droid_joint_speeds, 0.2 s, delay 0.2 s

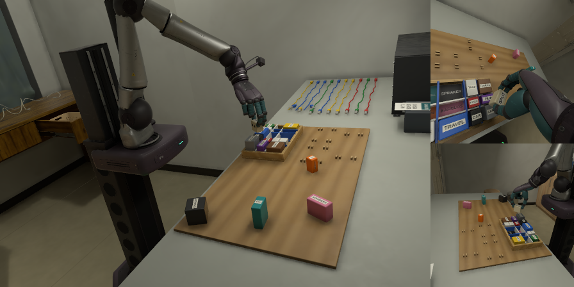R joints -12 14 28 114 -53 58 110, 444 155 917, 1 1 -100, 77 -64 0, 34, tips 16 24 125, 22 73 126, 4 73 126, -10 40 66, -21 39 60. Torso joints 577. Base. Camera 861 -785 1300, -49 77 -40, 87 47 -17

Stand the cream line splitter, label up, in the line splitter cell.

[-0.58, 0.83, -0.19, -1.19, 0.36, 0.90, 0.84, 0.80, 0.000, 0.000, 0.000, 0.000, 0.000, 0.000, 0.000, 0.000, 0.000, 0.000, 0.000, 0.000, 0.000, 0.000, 0.000, 0.000, 0.000, 0.000, 0.00]
